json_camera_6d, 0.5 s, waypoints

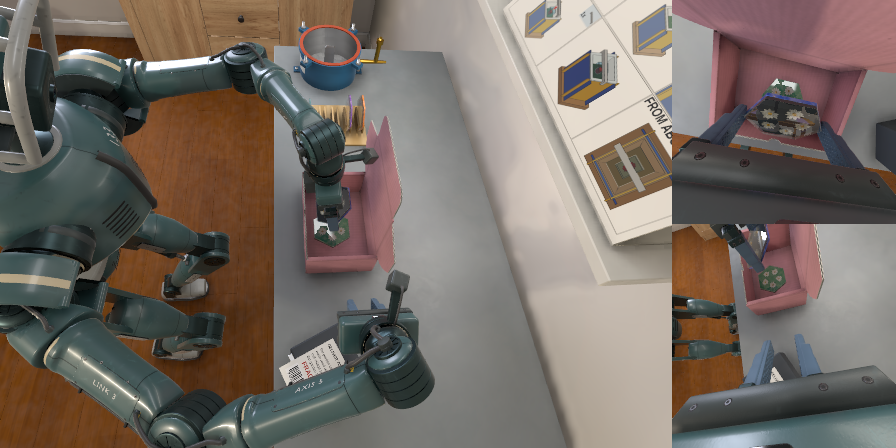R 46 141 617, -13 -13 98, 99 -2 13, 31. L -9 -43 779, 7 44 90, 7 89 -44, 99. Base. Camera 795, 10 -46 -88
{"right": {"position": [0.046, 0.141, 0.617], "rotation": [-0.005, -0.992, -0.130, 0.991, -0.022, 0.130], "gripper": 0.031}, "left": {"position": [-0.009, -0.043, 0.779], "rotation": [0.995, -0.095, -0.027, 0.073, 0.893, -0.443], "gripper": 0.099}, "base": [0.000, 0.000, 0.000]}

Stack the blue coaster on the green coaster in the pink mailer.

{"right": {"position": [0.046, 0.141, 0.616], "rotation": [-0.005, -0.992, -0.129, 0.991, -0.022, 0.129], "gripper": 0.031}, "left": {"position": [-0.013, -0.012, 0.842], "rotation": [0.995, -0.095, -0.029, 0.073, 0.893, -0.443], "gripper": 0.097}, "base": [0.000, 0.000, 0.000]}
